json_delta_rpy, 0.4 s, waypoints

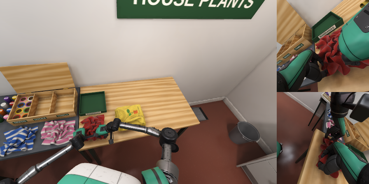R 462 3 14, 1 1 -100, 26 97 1, 8, tips 15 30 123, 16 63 124, 7 43 68, -10 41 60, -21 40 55. L 491 124 14, 1 1 -100, -99 -14 -1, 7, tips 15 -32 124, 15 -63 125, 7 -44 69, -10 -41 62, -21 -40 56. Base. Camera 86 -74 971, 60 -24 -76, -26 -96 10

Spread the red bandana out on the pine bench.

{"right": {"position": {"x": -13.7, "y": -5.4, "z": -1.4}, "rotation": {"roll": 0.0, "pitch": 0.1, "yaw": 0.0}, "grip": 0.11, "thumb": {"thumb_x": 0.1, "thumb_y": -1.1, "thumb_z": 0.4}, "index": {"index_x": -0.2, "index_y": 0.3, "index_z": 0.1}, "middle": {"middle_x": -0.8, "middle_y": 0.0, "middle_z": 2.5}, "ring": {"ring_x": 0.0, "ring_y": 0.4, "ring_z": 2.0}, "little": {"little_x": -0.2, "little_y": -0.1, "little_z": 1.0}}, "left": {"position": {"x": -0.1, "y": 0.6, "z": -1.9}, "rotation": {"roll": 0.1, "pitch": 0.1, "yaw": 0.0}, "grip": 0.09, "thumb": {"thumb_x": 0.1, "thumb_y": 0.8, "thumb_z": 0.1}, "index": {"index_x": -0.1, "index_y": -1.0, "index_z": 0.1}, "middle": {"middle_x": 0.0, "middle_y": -0.1, "middle_z": 1.8}, "ring": {"ring_x": 0.0, "ring_y": 0.0, "ring_z": 1.9}, "little": {"little_x": 0.1, "little_y": -0.2, "little_z": 1.7}}, "base": {"forward": -0.1, "left": 0.1, "turn_left": 0.0}}
